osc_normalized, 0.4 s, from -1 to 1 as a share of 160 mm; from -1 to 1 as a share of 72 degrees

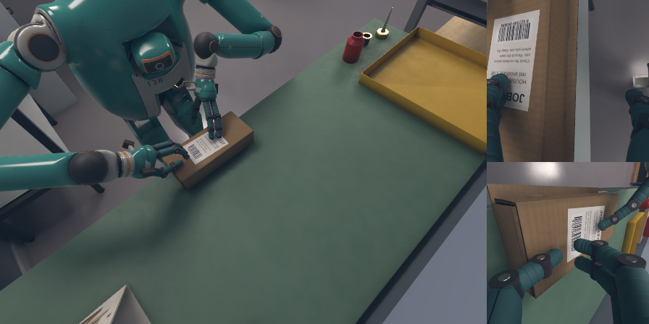R 376 -156 79, 11 76 -64, 3 64 77, 12, tips 0 -15 145, 12 14 146, -12 15 147. L 312 -22 39, 29 -51 -81, -91 10 -40, 126, tips 0 75 145, 12 -74 147, -12 -79 144. Base. Camera 812 -307 716, -40 35 -85, 72 69 -6

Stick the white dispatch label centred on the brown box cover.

[0.000, 0.000, 0.000, 0.000, 0.000, 0.000, 0.60, 0.000, -0.014, -0.001, 0.000, 0.000, 0.000, 0.000, 0.000, 0.000, 0.003, 0.003, 0.008, 0.000, 0.000, 0.000, -0.89, 0.000, 0.000, 0.000, 0.000, 0.000, 0.000, 0.000, 0.026, 0.009, 0.000, 0.000, 0.000]
